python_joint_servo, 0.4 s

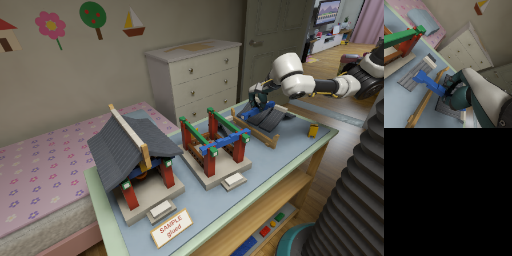R joints -11 21 117 -20 -103 65, 288 -424 170, -19 -10 -98, 35 -94 2, 7, tips 15 35 125, 25 56 126, 7 58 125, -10 43 56, -22 42 51. Torso joints 435. Base. Camera 661 211 545, -12 -83 -55, -98 18 -7
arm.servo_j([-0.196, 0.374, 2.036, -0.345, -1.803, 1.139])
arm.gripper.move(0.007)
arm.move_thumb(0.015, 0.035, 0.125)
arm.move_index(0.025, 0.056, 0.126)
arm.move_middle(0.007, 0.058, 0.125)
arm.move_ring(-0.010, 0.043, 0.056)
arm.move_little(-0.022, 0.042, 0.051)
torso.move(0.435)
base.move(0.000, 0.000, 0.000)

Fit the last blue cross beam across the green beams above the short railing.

arm.servo_j([0.162, 0.274, 1.798, -0.454, -1.857, 0.998])
arm.gripper.move(0.000)
arm.move_thumb(0.019, 0.060, 0.115)
arm.move_index(0.021, 0.042, 0.120)
arm.move_middle(0.005, 0.047, 0.120)
arm.move_little(-0.021, 0.042, 0.051)
